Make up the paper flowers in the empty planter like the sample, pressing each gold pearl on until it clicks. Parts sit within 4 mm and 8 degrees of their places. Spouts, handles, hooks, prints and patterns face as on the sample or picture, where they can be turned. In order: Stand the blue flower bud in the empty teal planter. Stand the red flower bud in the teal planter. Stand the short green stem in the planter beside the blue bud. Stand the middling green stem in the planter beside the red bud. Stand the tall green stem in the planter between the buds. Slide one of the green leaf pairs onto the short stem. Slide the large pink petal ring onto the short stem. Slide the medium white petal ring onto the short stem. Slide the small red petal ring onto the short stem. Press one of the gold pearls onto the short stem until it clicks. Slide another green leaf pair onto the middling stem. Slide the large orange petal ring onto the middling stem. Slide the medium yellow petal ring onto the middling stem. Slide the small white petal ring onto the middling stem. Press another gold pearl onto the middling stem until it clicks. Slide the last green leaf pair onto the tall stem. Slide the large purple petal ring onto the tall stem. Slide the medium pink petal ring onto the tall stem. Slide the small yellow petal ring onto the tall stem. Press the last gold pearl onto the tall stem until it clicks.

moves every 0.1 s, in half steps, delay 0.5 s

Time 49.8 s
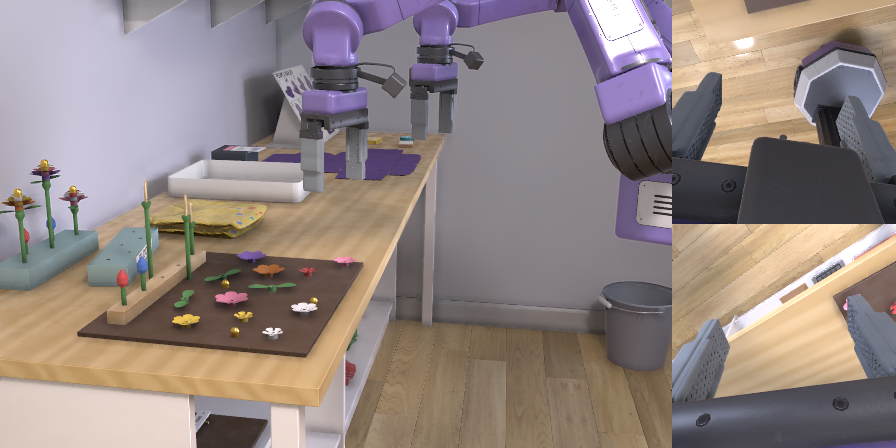C515 R545559632500600500443500418094e627493647 L500562534500600500557500582094e579478541

hold
B502500499
B508500495
B517500490
B527500485
B535499480
B542499476
R498502504 B549499473
B556499470
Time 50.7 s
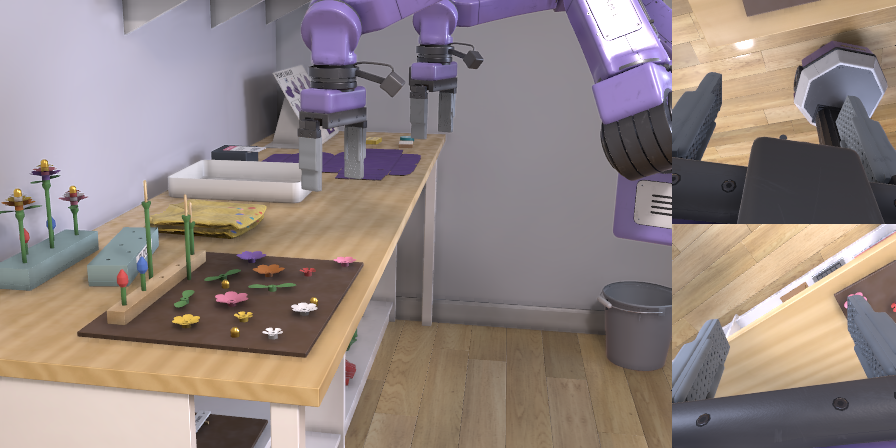C515 R544559634500600500442500418094e626493649 L498561537500600500558500582094e576478544

L498500502 B561498465
R498502504 B566498462
B569497462
L500500504 B572497461
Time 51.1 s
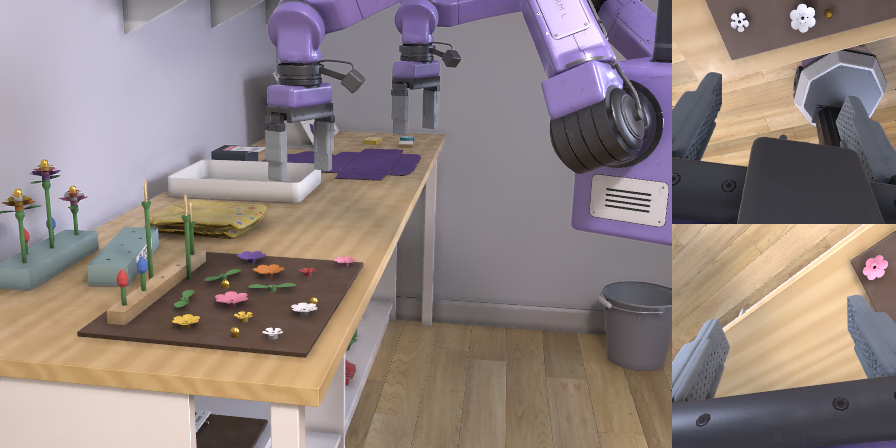C515 R537559649500600500438500422094e621493657 L485562554500600500562500578094e566478554

B573497460
B574497461
B573497460
B571497461
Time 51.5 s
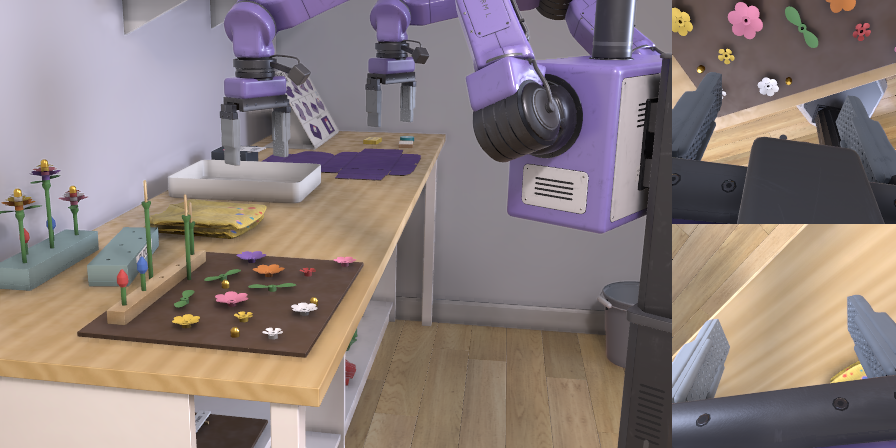C515 R527559675500600500430500428094e611493674 L465562587500600500570500572094e547478577

B567497463
B563498466
B559498469
B554498471
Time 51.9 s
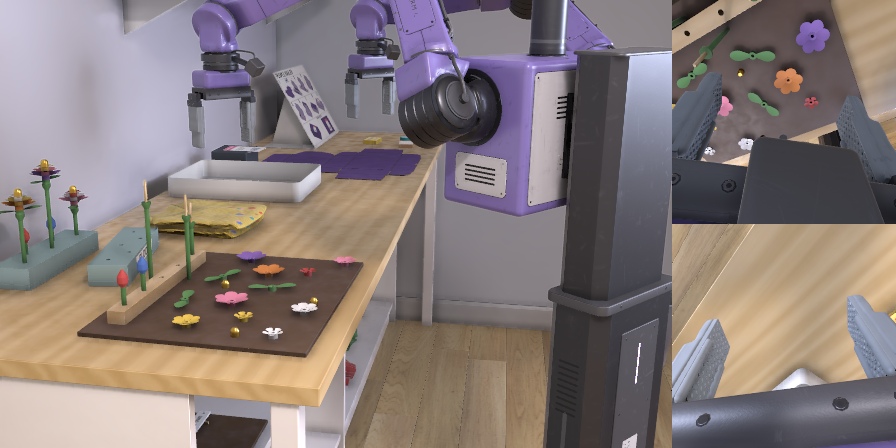C515 R518559708500600500422500437094e602493696 L447562628500600500578500563094e527478608

B547498474
B539499480
B531499484
R501496494 L501496492 B522499488
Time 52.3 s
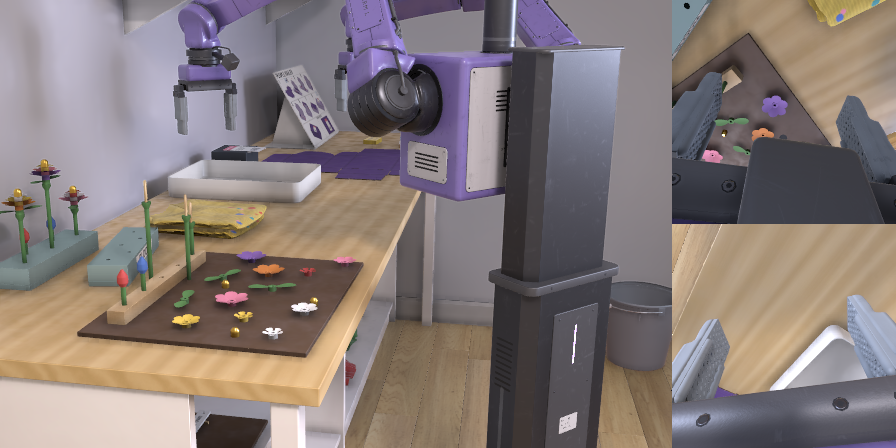C515 R514559739500600500416500446094e596493718 L434562666500600500584500554094e511478639

L501498492 B513499492
B505500498
B501500502
B500500507
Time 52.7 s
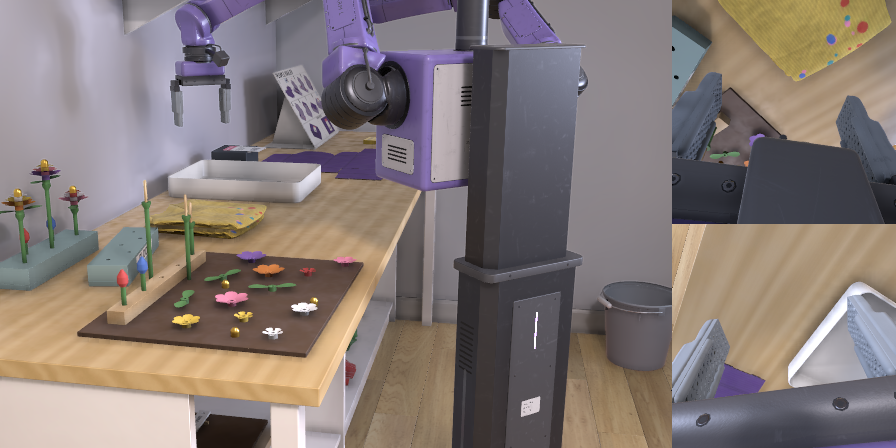C515 R512560760500600500412500452094e593493734 L428562693500600500588500548094e502478662

B500500513
B500500520
B500500526
R498500498 L500500498 B500500532
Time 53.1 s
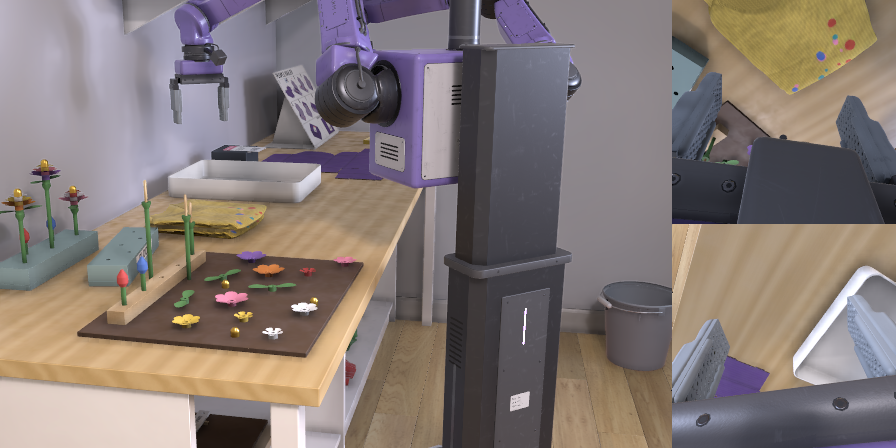C515 R512559764500600500412500453094e592493739 L426562699500600500588500547094e499478669

L500498496 B500500538
B500500543
R498500498 B500500548
B500500553
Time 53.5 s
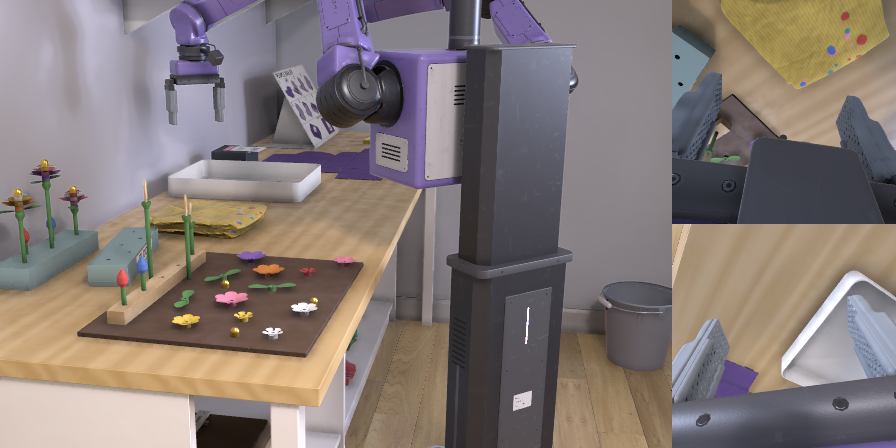C515 R507559762500600500414500449094e588493740 L424562692500600500586500551094e499478666

L500500498 B500500559
B500500563
B500500567
B500500571
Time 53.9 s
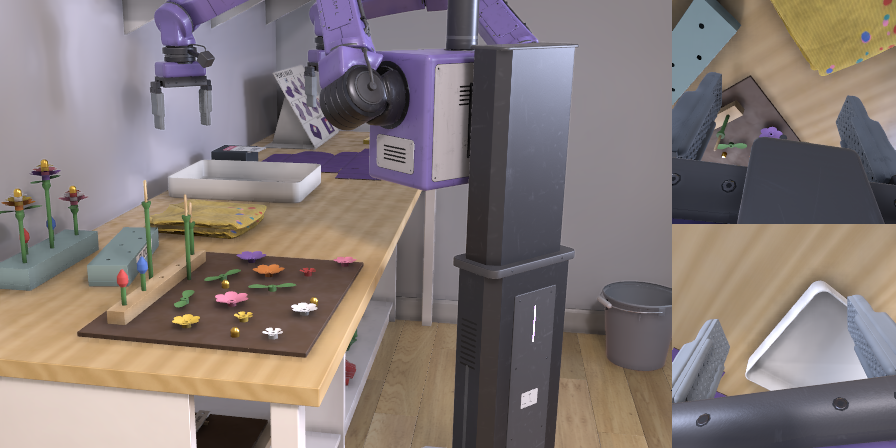C515 R494559754500600500420500440094e578493742 L420562675500600500580500560094e497478659

B500500575
B500500578
R500498498 L500500498 B500499580
B500499583
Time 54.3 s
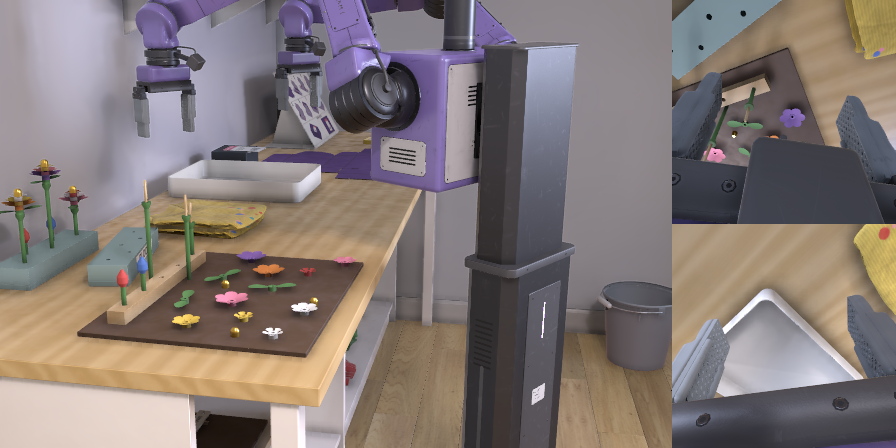C515 R476559739500600500432500427094e562493742 L417562649500600500568500573094e495478647

L502500498 B501499585
B501499587
B500499589
B500499590
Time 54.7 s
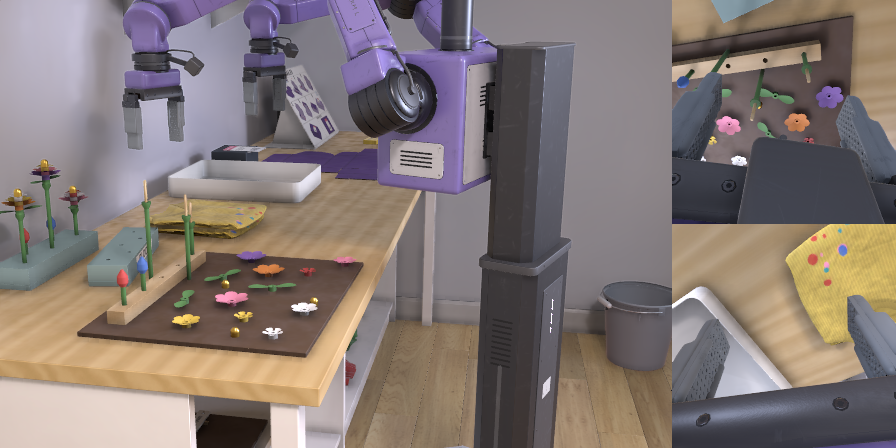C515 R458559717500600500449500414094e541493738 L419562616500600500551500586094e497478631

B500499590
B501499589
B501499589
B501499589
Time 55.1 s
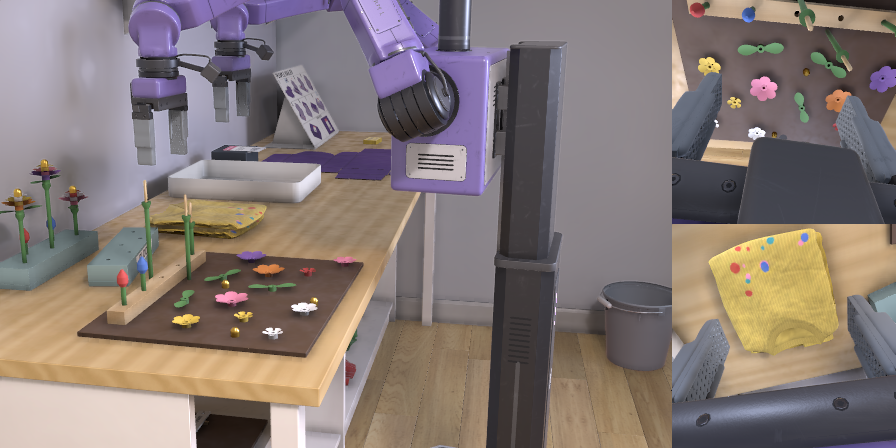C515 R442559683500600500475500403094e514493725 L433562575500600500525500597094e505478610

B500499589
R502500500 B500499586
B500499584
B501499581
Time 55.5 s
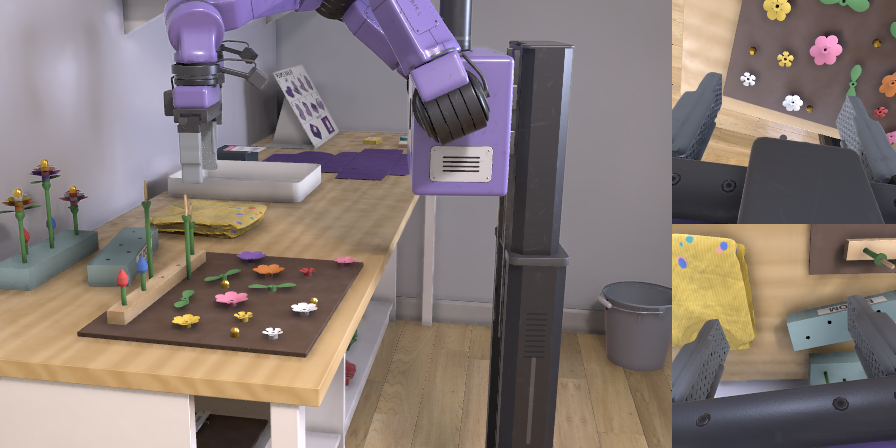C515 R437559653500600500497500400094e499493713 L453562547500600500502500600094e513478598

R500500502 B501499579
B501499576
B501499573
B501499569
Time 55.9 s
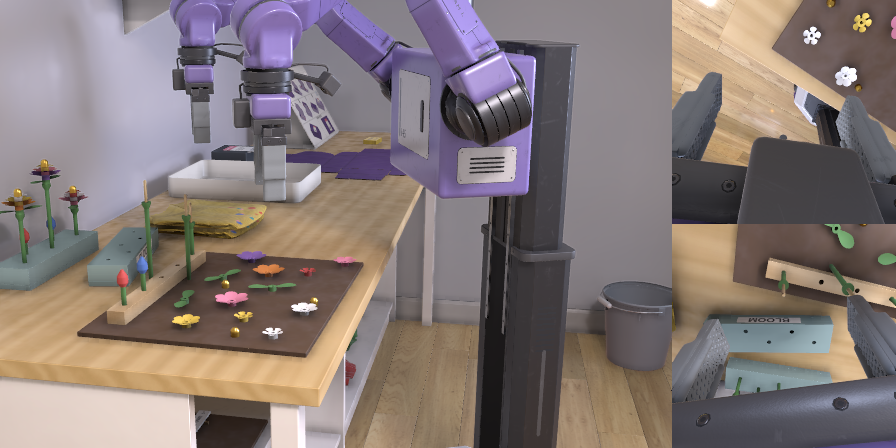C515 R440559616500600500526500403094e482493688 L485562518500600500474500597094e530478583

B501499565
L498500502 B500499560
B500499555
B501499550
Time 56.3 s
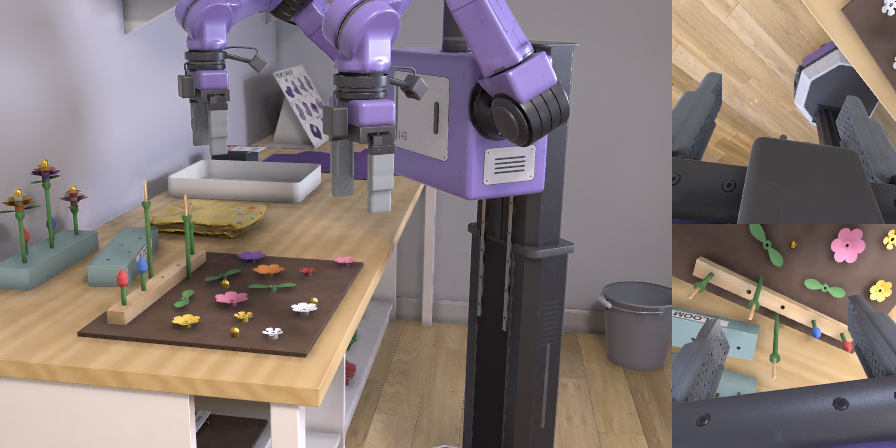C515 R449559588500600500546500411094e474493668 L515562503500600500453500589094e545478576

B501499545
R498500502 L498498500 B501499541
B501499535
B501499529
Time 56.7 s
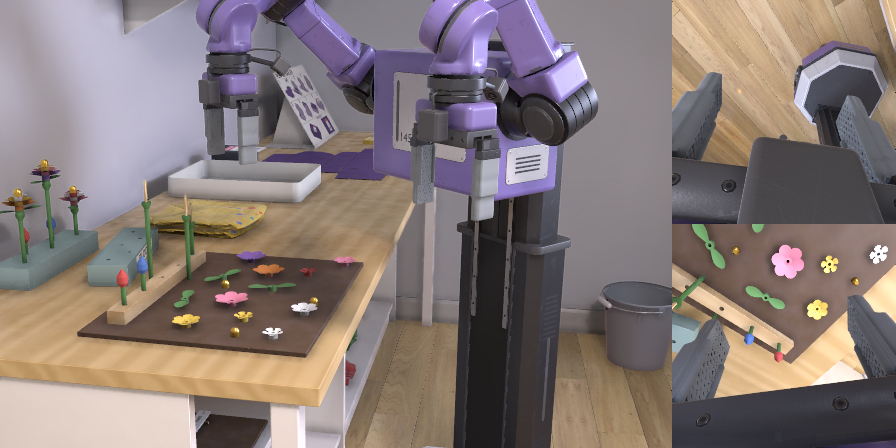C515 R460559570500600500560500420094e472493654 L539562496500600500440500580094e555478573

R498500502 L498500500 B500499523
B500499517
R498500502 L496500500 B501499511
hold
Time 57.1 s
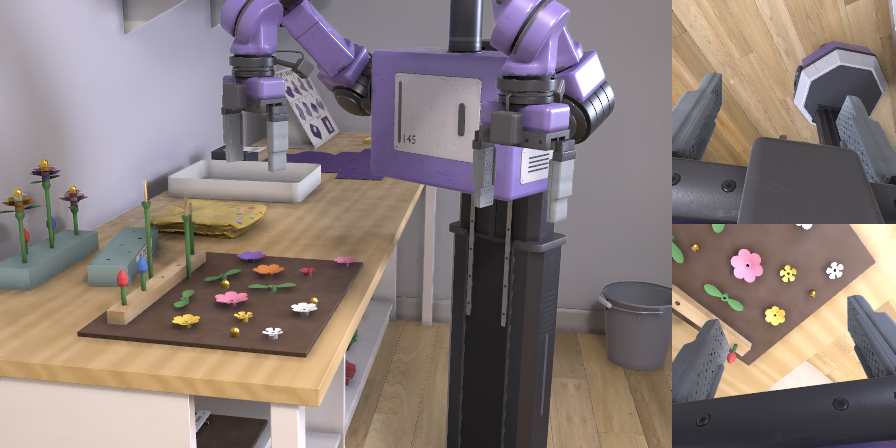C515 R472559556500600500571500429094e471493639 L559562493500600500429500571094e566478572

hold
R498500500
hold
hold
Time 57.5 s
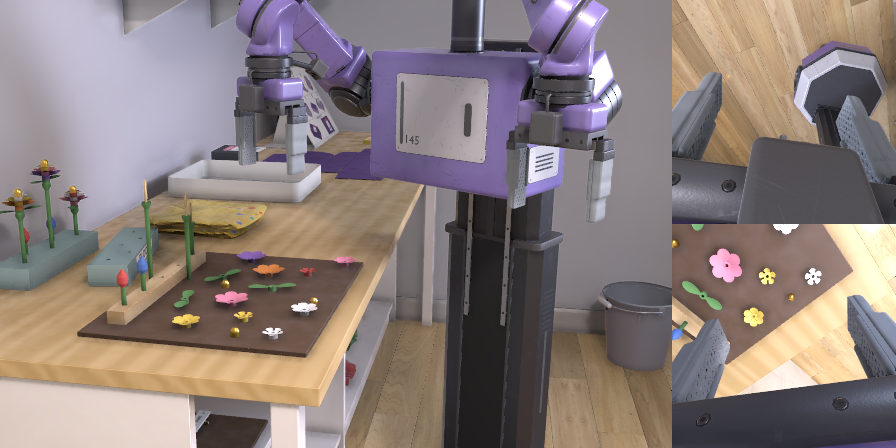C515 R476559551500600500574500433094e472493635 L567562493500600500426500567094e570478572

hold
hold
R486508505500510500460 B500500500
R473518511500522500460
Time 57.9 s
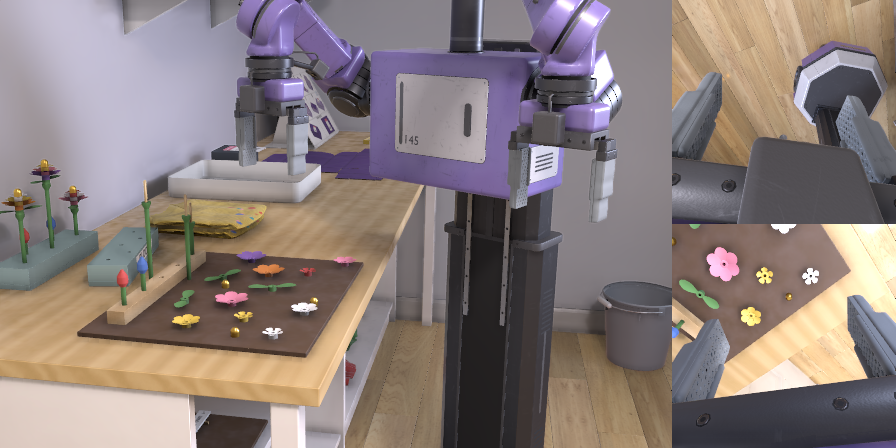C515 R476559551500600500574500433094e472493634 L567562493500600500425500567094e570478572

R457528516500534500460
R450534519500540500477
R446538521500542500500
R444538522500544500500
R446538521500544500500
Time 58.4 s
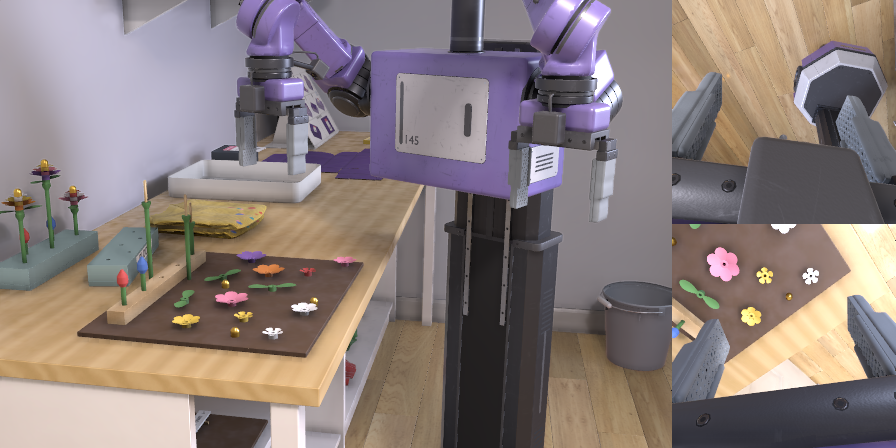C515 R476560551500600500574500432082e471493634 L567562493500600500425500567094e570478572

R446536521500544500500
R446536521500544500500
R444538522500544500500e483508512
R446538523500544500500
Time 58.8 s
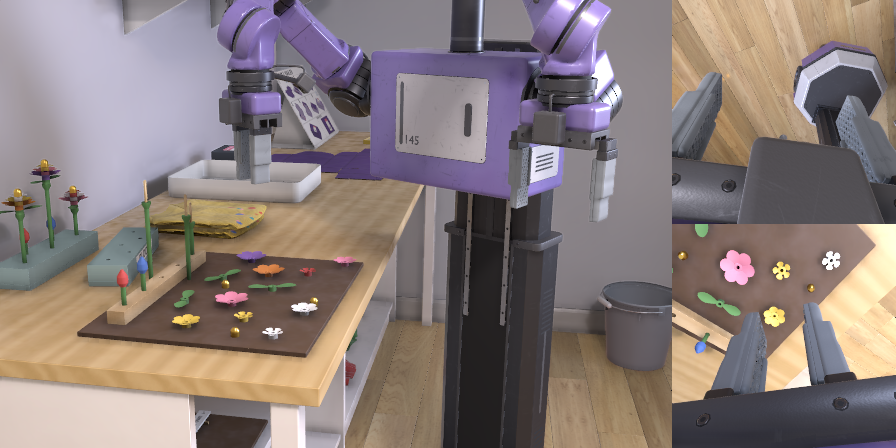C515 R468565554500600500556500417031e467495637 L567562493500600500426500567094e570478572

R446538521500544500500
R446536521500544500500
R444536522500544500500
R444536522500544500500
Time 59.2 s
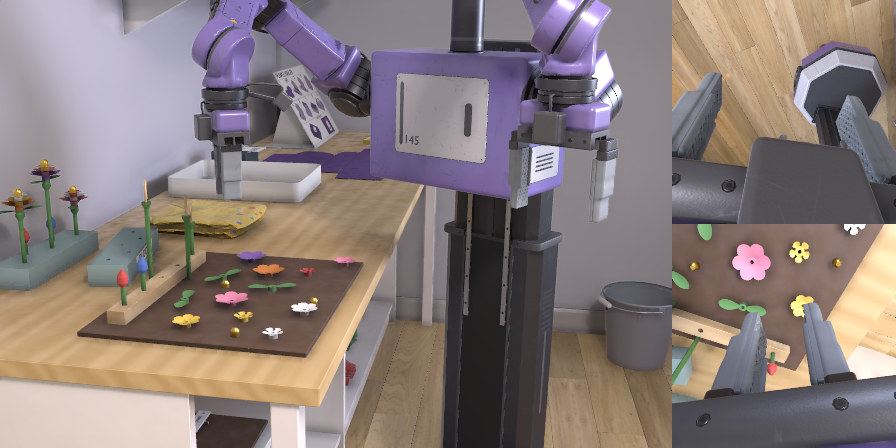C515 R458572558500600500532500405031e463497639 L567562493500600500425500567094e570478572

R446538521500544502500
R446538521500544502500
R446538521500544500500
R446538521500544500500
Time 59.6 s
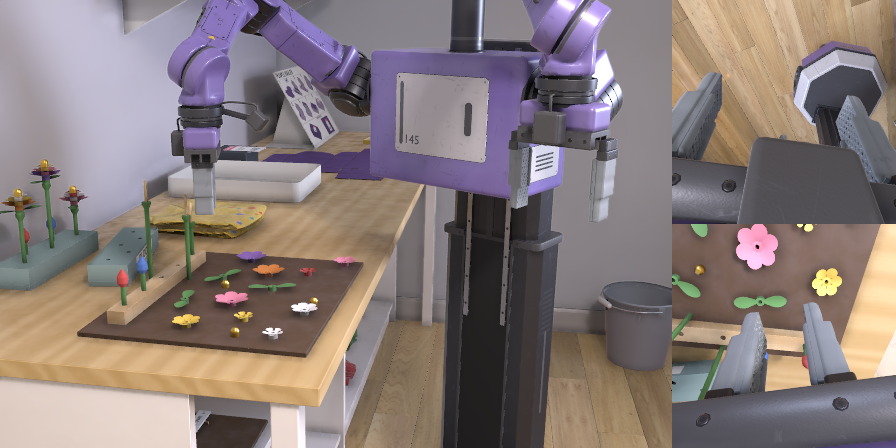C515 R448579562500600500505500400031e460499641 L567562493500600500425500567094e570478572

R444536522500544500500
R444538522500544500500
R446536521500544500500e490520499
R452534519500540500500
